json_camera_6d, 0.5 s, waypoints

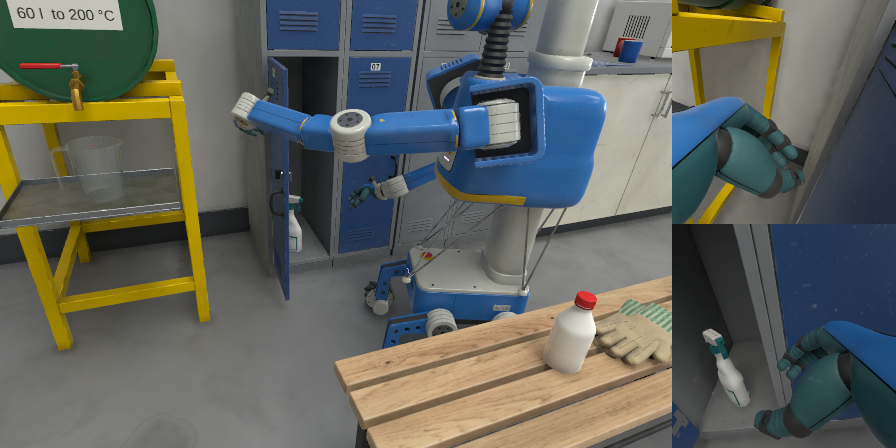R 60 -84 1685, -77 57 29, -1 -47 88, 52, tips 15 13 124, 21 81 126, 4 80 125. L -247 -297 1354, 37 25 89, 86 28 -44, 12, tips 15 -33 125, 21 -60 125, 4 -61 125. Base. Camera 1098, 5 -88 -47
{"right": {"position": [0.060, -0.084, 1.685], "rotation": [-0.637, -0.678, -0.366, -0.011, -0.467, 0.884], "gripper": 0.052, "thumb": [0.015, 0.013, 0.124], "index": [0.021, 0.081, 0.126], "middle": [0.004, 0.080, 0.125]}, "left": {"position": [-0.247, -0.297, 1.354], "rotation": [0.357, -0.927, 0.116, 0.857, 0.275, -0.435], "gripper": 0.012, "thumb": [0.015, -0.033, 0.125], "index": [0.021, -0.060, 0.125], "middle": [0.004, -0.061, 0.125]}, "base": [0.000, 0.000, 0.000]}

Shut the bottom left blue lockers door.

{"right": {"position": [0.060, -0.083, 1.687], "rotation": [-0.636, -0.680, -0.364, -0.007, -0.467, 0.884], "gripper": 0.053, "thumb": [0.015, 0.013, 0.124], "index": [0.020, 0.081, 0.125], "middle": [0.003, 0.080, 0.125]}, "left": {"position": [-0.247, -0.297, 1.354], "rotation": [0.356, -0.927, 0.117, 0.858, 0.275, -0.434], "gripper": 0.012, "thumb": [0.015, -0.033, 0.125], "index": [0.021, -0.060, 0.125], "middle": [0.004, -0.061, 0.125]}, "base": [0.000, 0.000, 0.000]}
